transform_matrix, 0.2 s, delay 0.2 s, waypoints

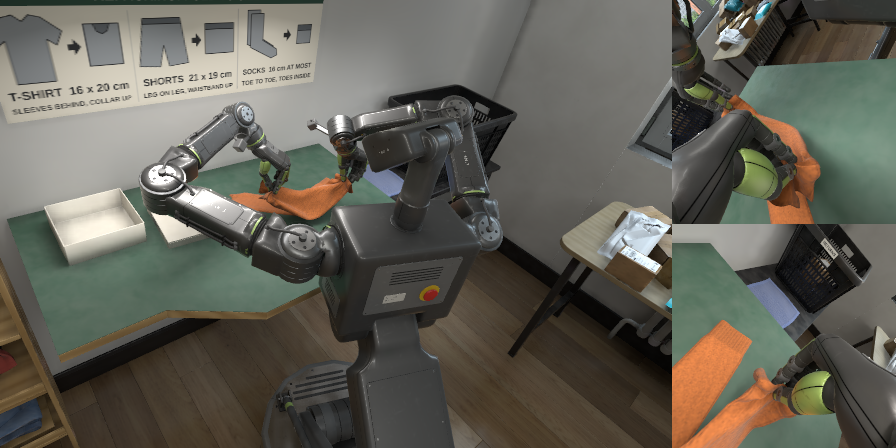R 450 -40 125, -1 0 -100, 62 -78 0, 0, tips 13 42 125, 21 53 126, 3 53 126, -13 47 121, -27 49 109. L 408 189 124, -1 0 -100, 28 96 0, 0, tips 17 -41 122, 22 -52 126, 3 -45 125, -13 -47 121, -27 -49 109. Base. Camera -576 443 820, 71 -34 -61, -31 -94 16
right matrix: 0.783 0.622 -0.007 0.450 0.622 -0.783 -0.001 -0.040 -0.006 -0.003 -1.000 0.125; gripper: 0.000; thumb: 0.013 0.042 0.125; index: 0.021 0.053 0.126; middle: 0.003 0.053 0.126; ring: -0.013 0.047 0.121; little: -0.027 0.049 0.109
left matrix: -0.959 0.283 -0.012 0.408 0.283 0.959 0.003 0.189 0.012 0.000 -1.000 0.124; gripper: 0.000; thumb: 0.017 -0.041 0.122; index: 0.022 -0.052 0.126; middle: 0.003 -0.045 0.125; ring: -0.013 -0.047 0.121; little: -0.027 -0.049 0.109
base: 0.000 0.000 0.000

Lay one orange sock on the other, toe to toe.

right matrix: 0.780 0.626 -0.007 0.457 0.626 -0.780 -0.006 -0.038 -0.009 0.000 -1.000 0.115; thumb: 0.021 0.082 0.101; index: 0.019 0.030 0.114; middle: 0.005 0.040 0.119; ring: -0.012 0.047 0.121; little: -0.028 0.050 0.109
left matrix: -0.959 0.282 -0.012 0.414 0.282 0.959 0.003 0.191 0.013 -0.001 -1.000 0.116; thumb: 0.020 -0.072 0.104; index: 0.018 -0.028 0.114; middle: 0.005 -0.036 0.119; ring: -0.013 -0.049 0.121
